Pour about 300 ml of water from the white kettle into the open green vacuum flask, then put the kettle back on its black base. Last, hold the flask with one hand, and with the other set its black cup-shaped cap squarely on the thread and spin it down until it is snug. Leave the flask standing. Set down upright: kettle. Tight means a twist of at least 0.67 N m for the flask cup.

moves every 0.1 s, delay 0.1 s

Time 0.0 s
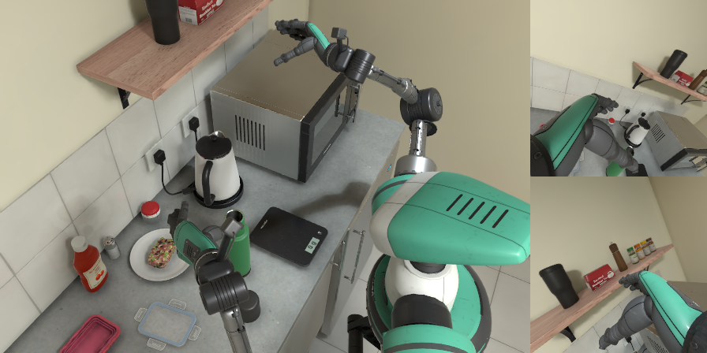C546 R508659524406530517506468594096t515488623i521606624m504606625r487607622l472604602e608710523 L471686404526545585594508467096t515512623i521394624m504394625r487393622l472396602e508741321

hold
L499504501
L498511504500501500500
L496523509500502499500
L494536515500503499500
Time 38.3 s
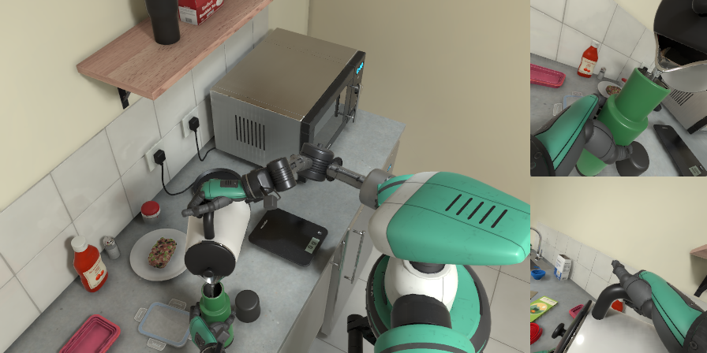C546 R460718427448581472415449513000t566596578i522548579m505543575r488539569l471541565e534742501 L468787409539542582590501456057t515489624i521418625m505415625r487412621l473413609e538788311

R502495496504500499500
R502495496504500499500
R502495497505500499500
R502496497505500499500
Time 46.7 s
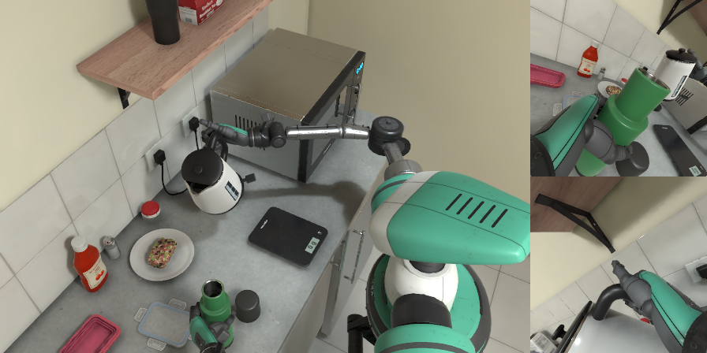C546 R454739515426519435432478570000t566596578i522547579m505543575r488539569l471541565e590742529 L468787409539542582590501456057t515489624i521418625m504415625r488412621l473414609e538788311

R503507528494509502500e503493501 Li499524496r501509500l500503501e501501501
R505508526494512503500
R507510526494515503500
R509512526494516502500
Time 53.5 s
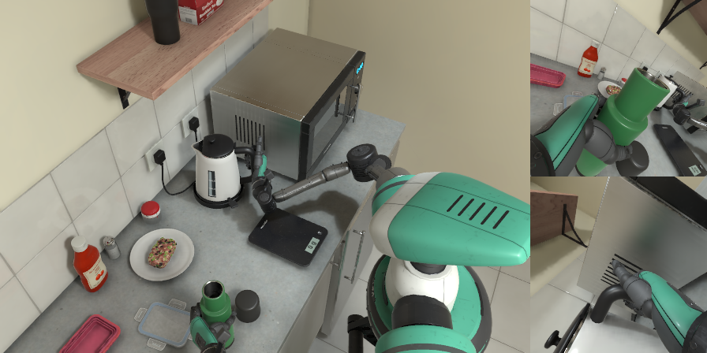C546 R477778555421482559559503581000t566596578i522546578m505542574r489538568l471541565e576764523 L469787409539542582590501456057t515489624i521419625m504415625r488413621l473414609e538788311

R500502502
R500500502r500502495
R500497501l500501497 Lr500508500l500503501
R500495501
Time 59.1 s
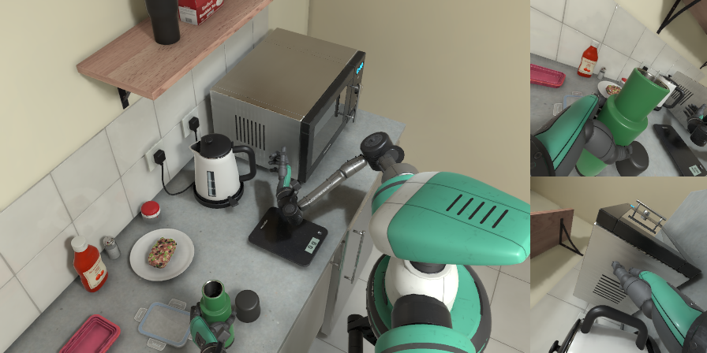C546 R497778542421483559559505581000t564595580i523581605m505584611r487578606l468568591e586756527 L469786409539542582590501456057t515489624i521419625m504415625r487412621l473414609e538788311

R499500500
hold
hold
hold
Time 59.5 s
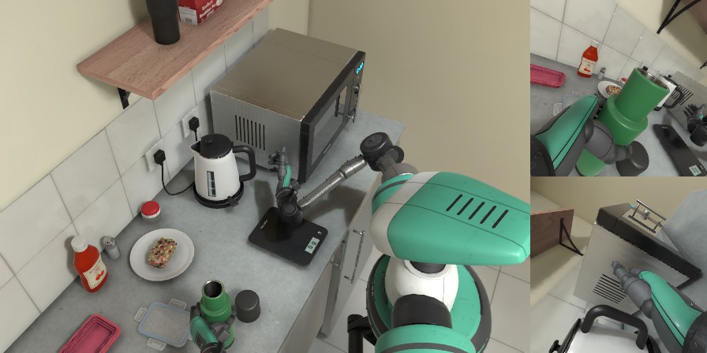C546 R496778542421483559559505581000t564595580i523581605m505584611r487578606l468568591e586756527 L469786409539542582590501456057t515489624i521419625m504415625r487412621l473414609e538788311

Rt502498501i500501502m500500501
Rt511480513i500506511m500503504r500496499l500499500
Rt507448532i500515518m500507507r501482494l501493497
Rt480421541i501524514m501517512r502468477l506478487
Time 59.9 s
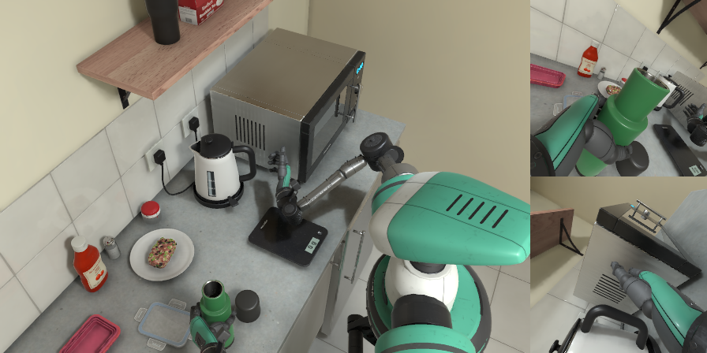C546 R496778542421483559559505581000t568591584i523583610m505585612r487577606l468568591e586756527 L469786409539542582590501456057t515489624i521419625m504415625r487412621l473414609e538788311

Rt445415529i501516507m501517510r503470469l509474477
Rt449441512m501510505r502483472l512482475
Rt465469499i500500501m500506502r501493482l508492485
Rt486489497l502497492
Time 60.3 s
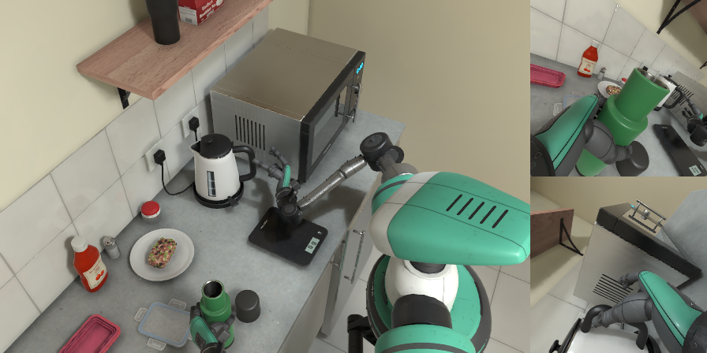C546 R496778542421483559559505581091t529499626i524606624m506603624r489543575l477542569e586756527 L469786409539542582590501456057t515489624i521419625m504415625r487412621l473414609e538788311

Rl501500496
R499498498501499501500l500500498
R499494495502498502500l500500499 Le499498497
R498488490505495504500l500500499
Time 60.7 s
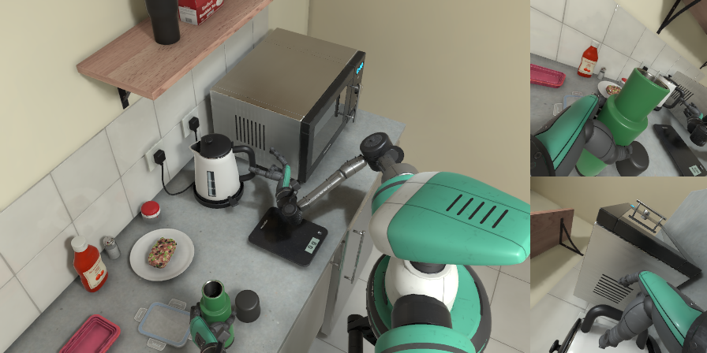C546 R496778542421483559559505581096t515488623i523604625m506607625r490540567l479539561e586756527 L469786409539542582590501456057t515489624i521419625m504415625r487412621l473414609e538788311

R497481484509492506500
R496476480511489508500
R495473478512488509500
R495472477512488509500
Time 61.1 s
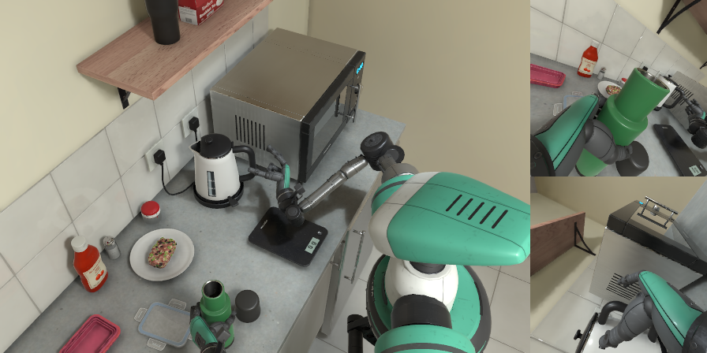C546 R495771536417471548550500587096t515488623i523604625m506607625r490540567l478539560e587756527 L469786409539542582590501456057t515489624i521419625m504415625r487412621l473414609e538788311

R494471477513487509500
R493472477513487509500
R492472479513487508500
R490473479513487506500
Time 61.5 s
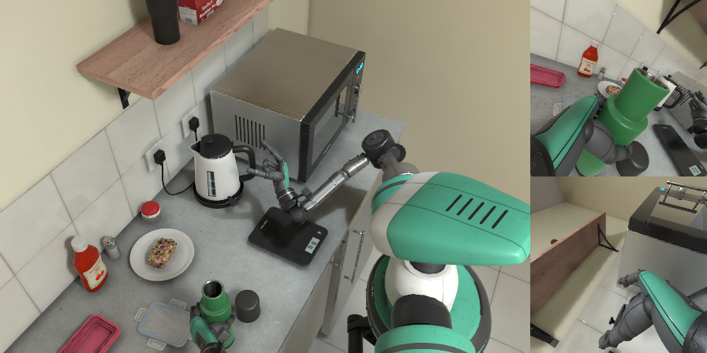C546 R492759525415455527535490593096t515488623i523604625m506607625r490540567l478539560e588754528 L469786409539542582590501456057t515489624i521419625m504415625r487412621l473414609e538788311

R489472480513486505500
R487473480514486504500
R486474481514486502500
R484475482514486501500
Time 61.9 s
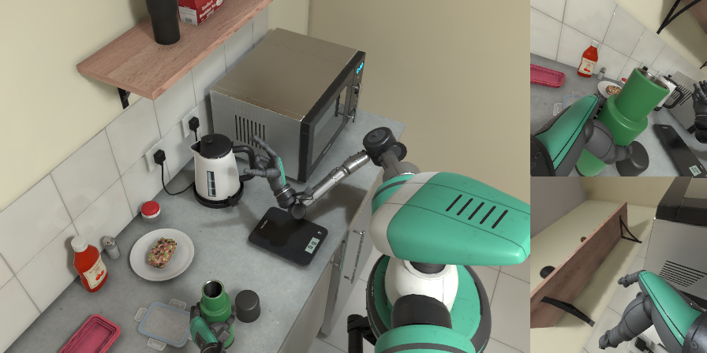C546 R487748516416446501518474595096t515488623i523604625m506607625r490540567l478539560e588752528 L469786409539542582590501456057t515489624i521419625m504415625r487412621l473414609e538788311

R484475482514486500500
R483477482514486499500
R484479481514486497500
R484482481514487495500 Lr501508499l500503501
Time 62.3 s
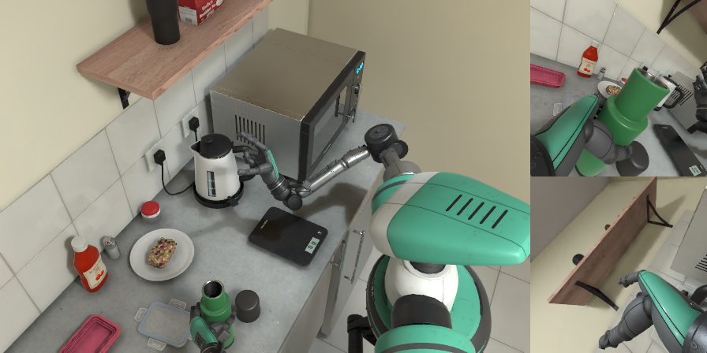C546 R480738507418448475500456590096t515488623i523604625m506607625r490540567l478539560e589749529 L469786409539542582590501456057t515489624i521419625m504415625r487412621l473414609e538788311

R484484480514487494500
R484487480513488494500
R485490480513488492500
R485493479514489491500
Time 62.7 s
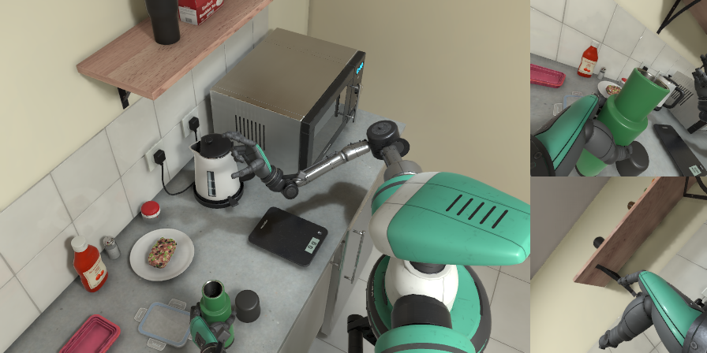C546 R474732498422461452481440578096t515488623i523604625m506607625r490540567l478539560e589746529 L469786409539542582590501456057t515489624i521419625m504415625r487413621l472414609e538788311

R486495478514490490500 Ll500502500
R487498477514490490500
R487501477514491489500
R488504477514492489500
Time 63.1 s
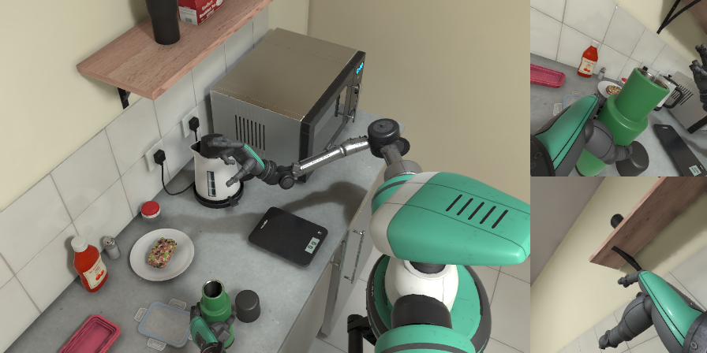C546 R469731490426479437465432564096t515488623i523604625m506607625r490540567l478539560e589744529 L469786409539542582590501456057t515489624i521419625m504415625r487413621l472414609e538788311

R488507476513493488500e494497500
R490510475514493487500 Ll501503501
R491511475514493487500
R492515475514494487500
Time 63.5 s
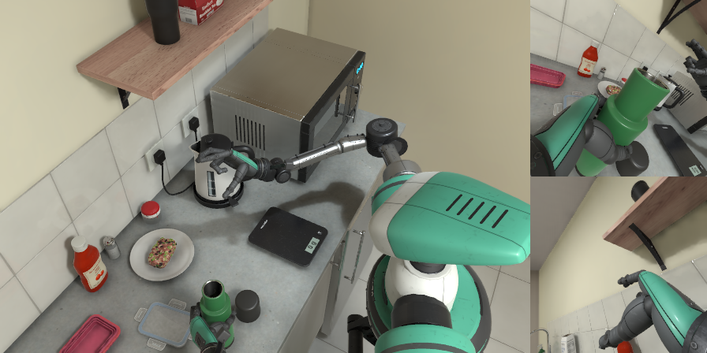C546 R464734480432503427448428546096t515488623i523604625m506607625r490540567l478539560e587744529 L469786409539542582590501456057t515489624i521419625m504415625r487412621l472414609e538787311

R493516475514495487500
R494519475515496487500 Ll500502500
R496521475515496488500
R497524475515497488500
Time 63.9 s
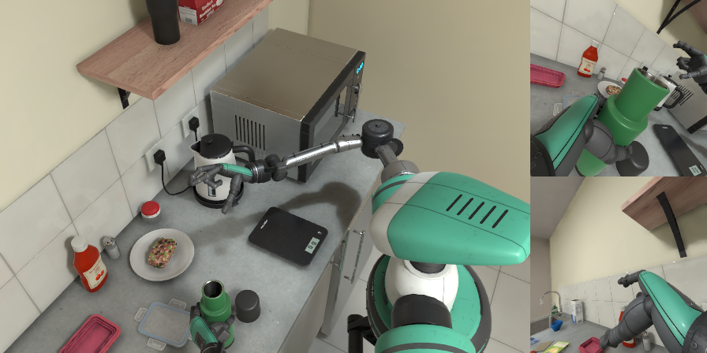C546 R461741470441530425432432527096t515488623i523604625m506607625r490540567l478539560e583745529 L469786409539542582590501456057t515489624i521419625m504415625r487413621l473414609e538787311

R498525475515497488500
R500526476516498487500e485493498
R501525477516498488500e484496497 Ll501503501
R502524479517499489500
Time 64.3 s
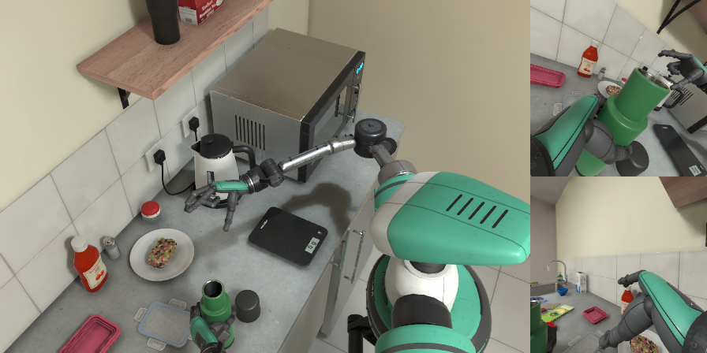C546 R459754459453557433418443509096t515488623i523604625m506607625r490540567l478539560e577743528 L469786409539542582590501456057t515489624i521419625m504415625r487412621l472414609e538787311

R504524480517499489500
R505523482517499490500 Lt501455488l501502500
R506523483517499490500
R507523484517500491500
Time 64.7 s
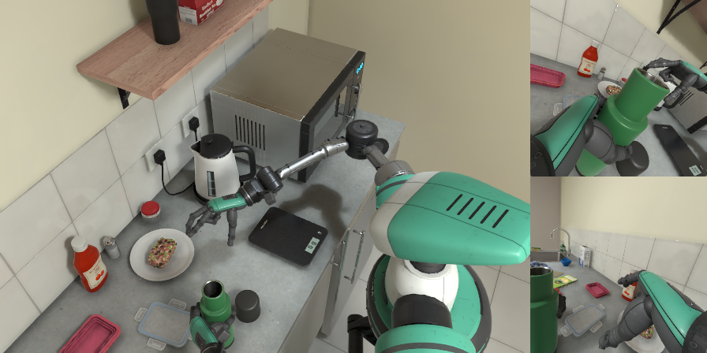C546 R461764451464578448411456496096t515488623i523604625m506607625r490540567l478539560e570743526 L469786409539542582590501456057t515489624i521419625m504415625r487412621l473414609e538787311

R508522484518500491500
R511521484517500491500
R515521482516501490500
R521521478515501490500
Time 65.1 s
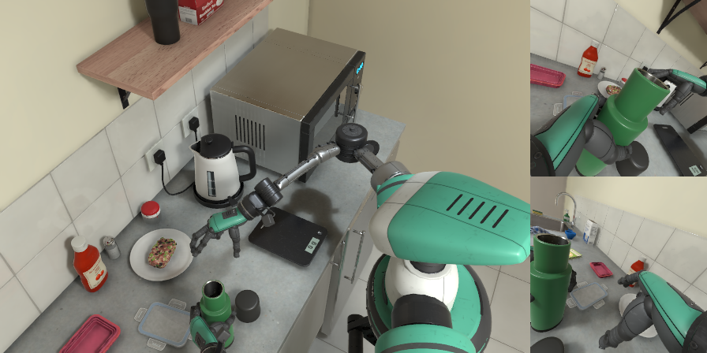C546 R464774446475592469406470487096t515488623i523604625m506607625r490540567l478539560e561744523 L469786409539542582590501456057t515489624i521419625m504415625r487412621l473414609e538787311

R527521474514501489500
R532520471512502488500e474498485
R535519470510502488500e473497482
R531516473508502490500
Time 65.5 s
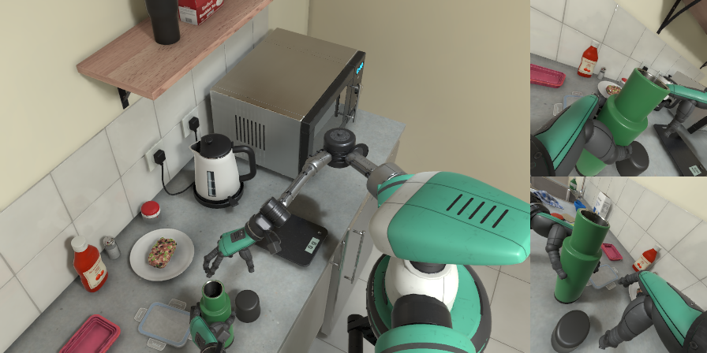C546 R475783436489599487402487485096t515488623i523604625m506607625r490540567l478539560e552744518 L469786409539542582590501456057t515489624i521419625m504415625r487412621l473413609e538787311

R523511481506501492500
R513506489
R506502496501500498500 Lt503455488l500503501
hold
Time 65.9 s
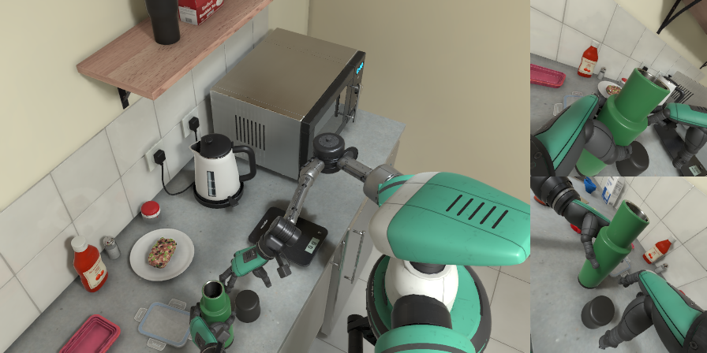C546 R485788428500600496401499486096t515488623i523604625m506607625r490540567l478539560e545744512 L469786409539542582590501456057t514489624i521419625m504415625r487412621l473413609e538787311

hold
hold
hold
hold
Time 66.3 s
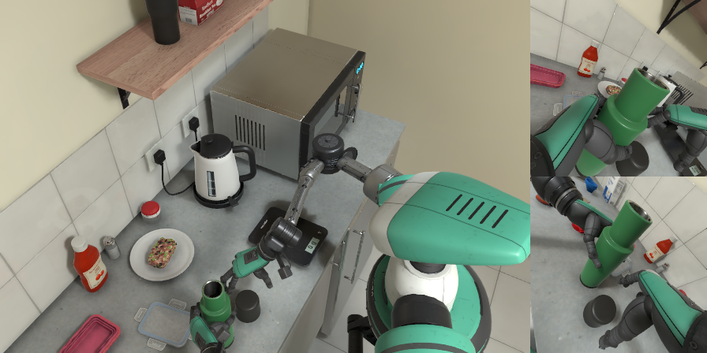C546 R486789428501600496401500486096t515488623i523604625m506607625r490540567l478539560e544744512 L469786409539542582590501456057t515489624i521419625m504415625r487412621l472414609e538787311

hold
hold
hold
hold
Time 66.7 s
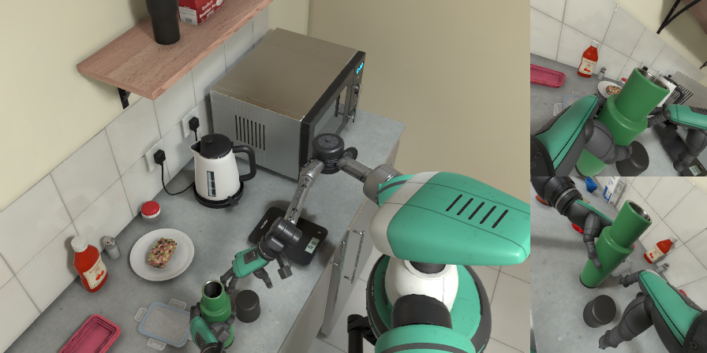C546 R485789428501600496401500486096t515488623i523604625m506607625r490540567l478539560e544744512 L469786409539542582590501456057t515489624i521419625m504415625r487412621l472414609e538787311

hold
hold
hold
hold
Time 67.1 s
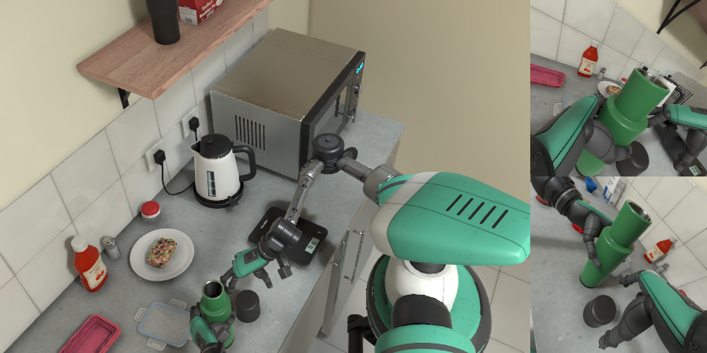C546 R485789428501600496401500486096t515488623i523604625m506607625r490540567l478539560e544744512 L469786409539542582590501456057t515489624i521419625m504415625r487412621l472414609e538787311

hold
hold
hold
hold
